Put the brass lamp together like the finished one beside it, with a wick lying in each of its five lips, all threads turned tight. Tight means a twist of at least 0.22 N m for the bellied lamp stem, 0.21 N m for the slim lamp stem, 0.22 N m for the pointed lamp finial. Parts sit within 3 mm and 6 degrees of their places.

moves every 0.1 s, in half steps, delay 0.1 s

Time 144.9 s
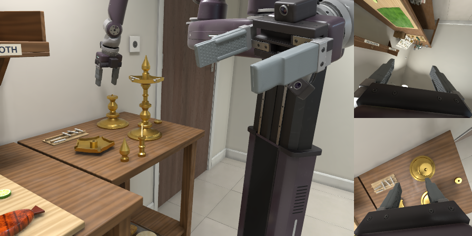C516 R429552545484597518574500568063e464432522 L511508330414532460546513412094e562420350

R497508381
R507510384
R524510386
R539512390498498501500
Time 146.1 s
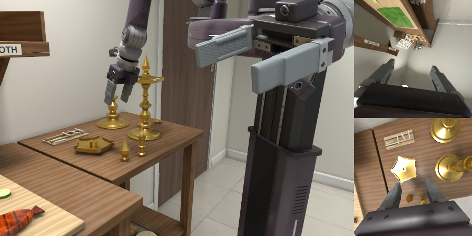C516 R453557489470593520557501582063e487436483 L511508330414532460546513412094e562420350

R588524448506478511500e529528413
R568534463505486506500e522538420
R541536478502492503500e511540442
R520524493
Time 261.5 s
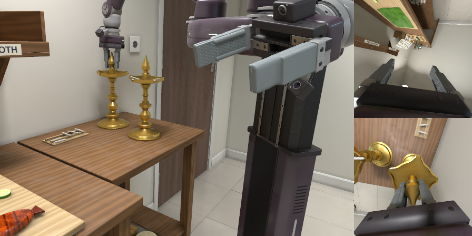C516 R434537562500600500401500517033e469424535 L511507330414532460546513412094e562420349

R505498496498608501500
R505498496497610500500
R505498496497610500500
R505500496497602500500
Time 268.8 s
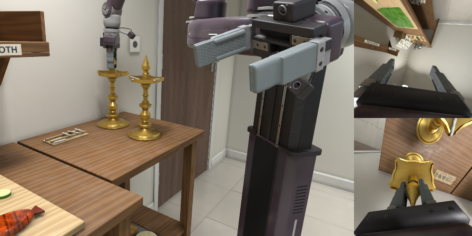C516 R434537562499600500497500400033e469425535 L511507330414532460546513412094e562420349

hold
R504496499500504500517
hold
R502498499
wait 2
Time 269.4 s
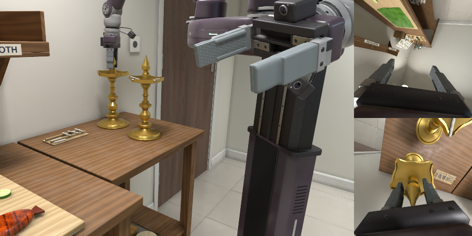C516 R434537562499600500496500400050e469425535 L511507330414532460546513412094e562420349

hold
R502470499
R502440499500496500500
R498414491502474503500
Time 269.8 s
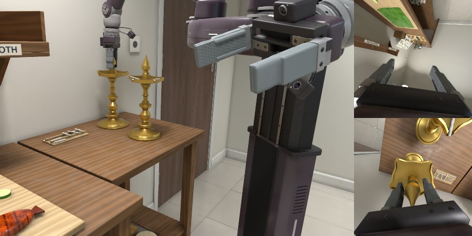C516 R434537562499600500495500400050e470423534 L511508330414532460546513412094e562420349

R494408479504450505500
R480428455506434505500
R469466433508426504500
R463516425510422503500
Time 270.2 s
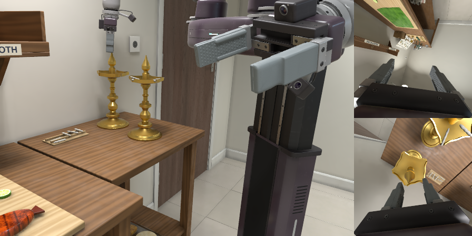C516 R432518557496600502525504403050e475412528 L511507330414532460546513412094e562420349

R463554428510422503463
R465574434511422502500
R468582439511422502500
R471584442511424502500
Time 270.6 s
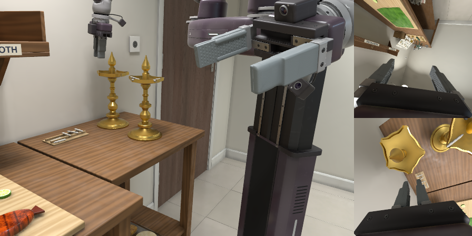C516 R424527542492599506573510433013e468415520 L511508330414532460546513412094e562420349

R472586443512424503500
R472588443514422502500
R473588445516422501500
R473588445517424502500
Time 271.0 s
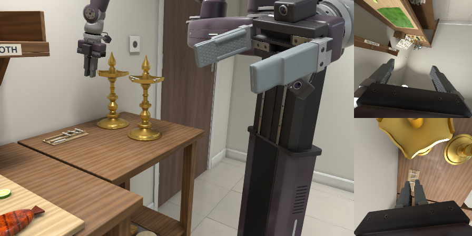C516 R417545531488599509598514483013e459428514 L511508330414532460546513412094e562420349

R473588445517424502500
R474588447517424499500
R474588449519424498500
R474588449519426498500
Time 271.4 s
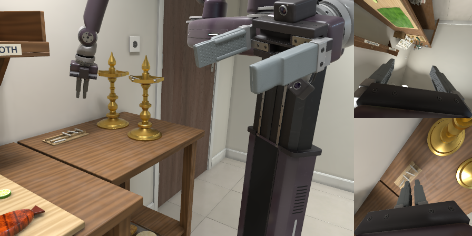C516 R412563519483598512591511539013e453444506 L511508330414532460546513412094e562420349

R476588453519428498500
R482574463517444499500
R487558477513462500500
R494532489506482501500
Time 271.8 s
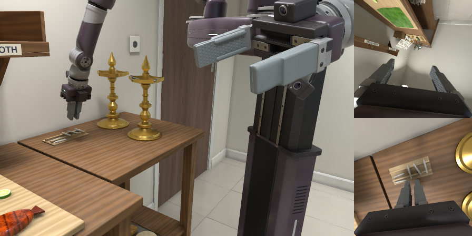C516 R407581510478596515562501579013e451463498 L511508330414532460546513412094e562420349

hold
hold
hold
hold
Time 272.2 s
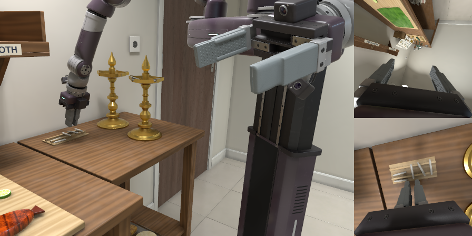C516 R406585508477596516555499583013e451467497 L511508330414532460546513412094e563420349

hold
hold
R490508507
R479518516
R468524524
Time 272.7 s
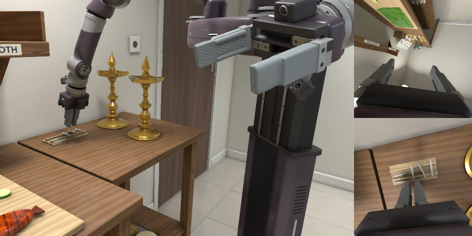C516 R404586509477596516555499583013e450468497 L511508330414532460546513412094e562420349

R459526529
R462526526
R473526521499500498500
R484522512
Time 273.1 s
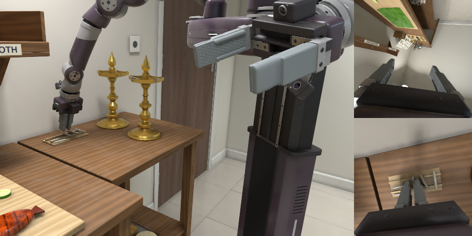C516 R397592514478596516556499583013e447476501 L511508330414532460546513412094e563420349

R496520505
R500514503500498503500
R500510500
hold
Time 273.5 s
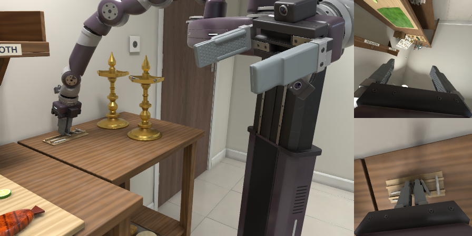C516 R396596515478596515555500583013e447483502 L511508330414532460546513412094e563420349

hold
hold
R501498502500500500487
hold
hold
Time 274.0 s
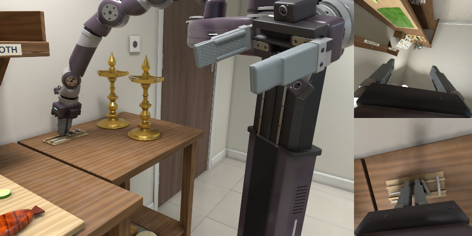C516 R396597515478596515555500584013e448483502 L511508330414532460546513412094e563420349

hold
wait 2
R506474505498508501500
R510450513496516501500
R513434520490532503500
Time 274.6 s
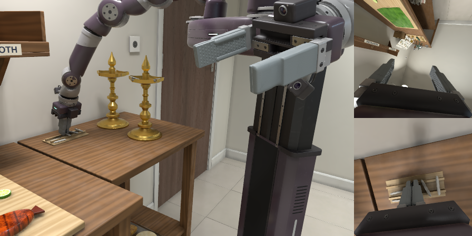C516 R396595515478596515557500582006e447481502 L511508330414532460546513412094e562420349

R519434525485548504500
R522434529484556505500
R522436529484558502500
R521436531484560502500
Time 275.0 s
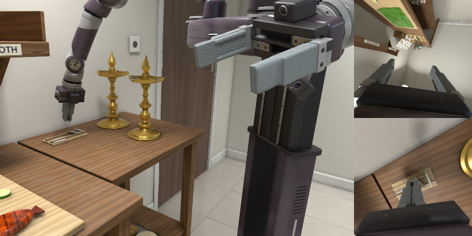C516 R399582520478597513578509562006e446466506 L511508330414532460546513412094e563420349

R521434531484560502500
R521434531484558502500
R521436531484558502500
R523438533486558501500
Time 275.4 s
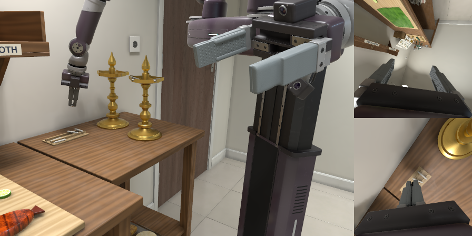C516 R403569526481598511596516523006e448452511 L511508330414532460546513412094e562420349

R523438533486560501500
R521436531486560501500
R523436533486558501500
R523436533487558500500
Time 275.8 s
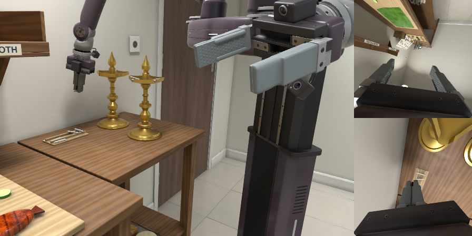C516 R407556532484598508596518479006e452440516 L511508330414532460546513412094e562420349

R523438533487558500500
R523438533487558500500
R521438534487560500500
R523438533489560498500
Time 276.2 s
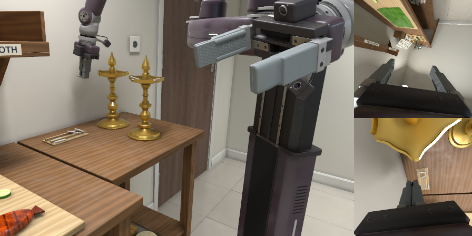C516 R411545538486599506582515445006e457429520 L511508330414532460546513412094e562420349

R523438533489558498500
R523438533488558497500
R523438533488558497500
R524440535490558497500
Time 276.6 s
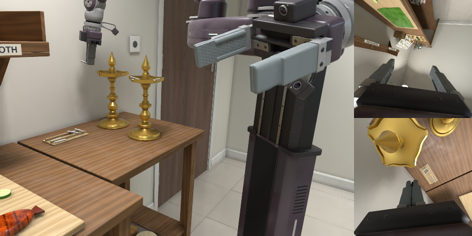C516 R416530546489599503547508412006e463420524 L511508330414532460546513412094e562420349

R524442535490558497500
R522442536490558497500
R524442537490558497500
R526442538491558494500
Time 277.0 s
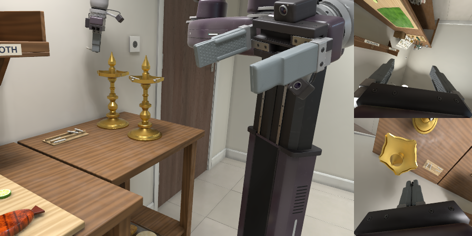C516 R420520552491600501511502401006e469413526 L511508330414532460546513412094e562420349

R528444539491558494500
R527450542494558495500
R530458545494558495500
R529484548494560495500
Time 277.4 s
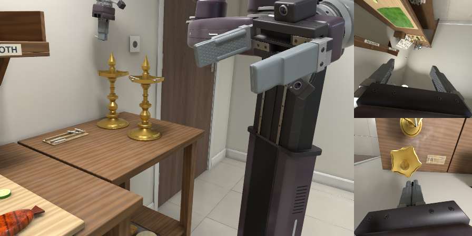C516 R426507561494600498464496407006e475408529 L511508330414532460546513412094e562420349

R530516545494558495500
R522544536494558495500
R515562523495558494500
R508570514495560494500
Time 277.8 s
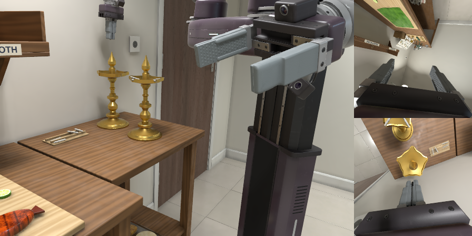C516 R431509570496600495428494431006e477411535 L511507330414532460546513412094e562420349

R505570506495560494500
R502568503495558494500
R503568500497556492500
R502560499498546494500
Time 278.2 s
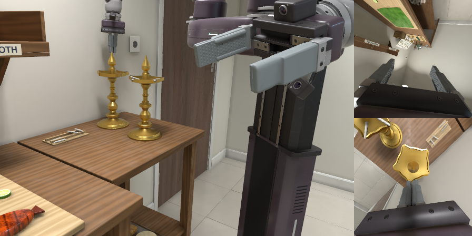C516 R433524572499600492405497468006e472421540 L511507330414532460546513412094e562420349

R502546499498532497500
R502526499500516500500
hold
hold
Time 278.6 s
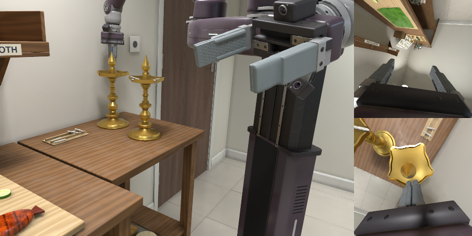C516 R433534572501600491400500492006e470428543 L511507330414532460546513412094e562420349

hold
hold
hold
hold
R503508498499502498500
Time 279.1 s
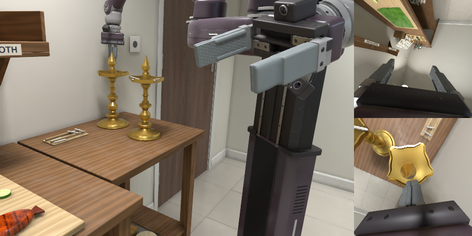C516 R433534572500600492400500492006e470428542 L511507330414532460546513412094e562420349

R508518497499506498500
R508524497500508500500
R508526497500508500500
R505526496500506500500
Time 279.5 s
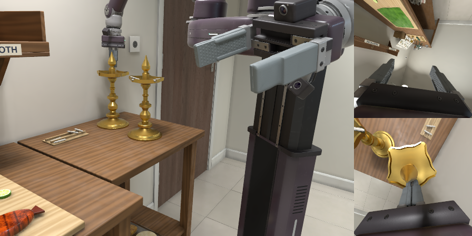C516 R434538571501600491400500496006e469430543 L511507330414532460546513412094e562420349

R505524496
R502518499
R503512500
hold
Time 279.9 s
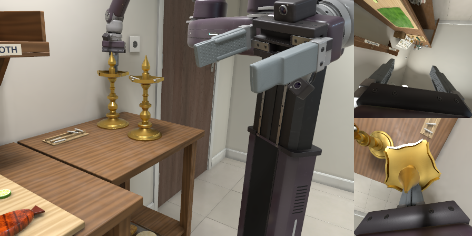C516 R434543571501600491400500498006e468433544 L511507330414532460546513412094e562420349

R502500499500500500510
R500498500500500500507
hold
hold
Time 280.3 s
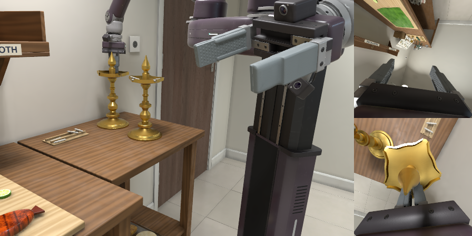C516 R434543571501600491400500498013e468434544 L511507330414532460546513412094e562420349

R502498499
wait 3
R502468499
R502436499
R502408496
R506394488
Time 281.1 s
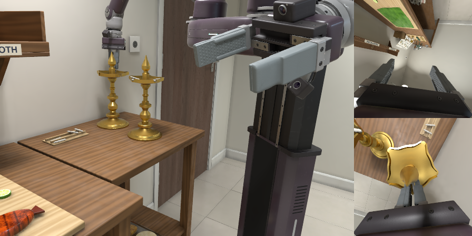C516 R434537571500600491400500498013e470429543 L511507330414532460546513412094e562420349

R506388475
R508394461
R511420436
R515450411499496498500
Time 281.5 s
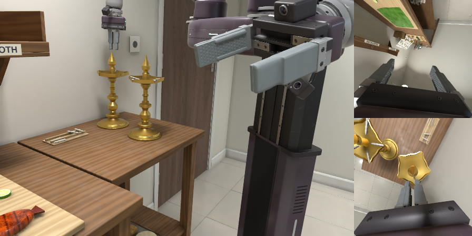C516 R435515567500600492400500498013e475413536 L511507330414532460546513412094e562420349

R509484397500470503500
R501508396502442506500
R486518405504424509500
R471518419506418511500
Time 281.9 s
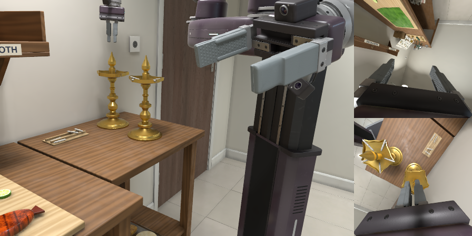C516 R436510547500600493402498478013e478404524 L511508330414532460546513412094e562420349

R459516433506414511500
R453516445506414508500
R452520454508414507500
R454526462509414508500
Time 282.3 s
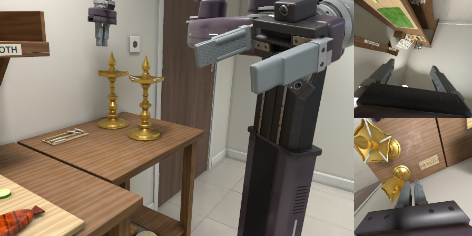C516 R429514533496600496433495426013e474405516 L511508330414532460546513412094e562420349

R460538470510414507500
R469546479510414507500
R475552484510416507500
R482554489513416507500
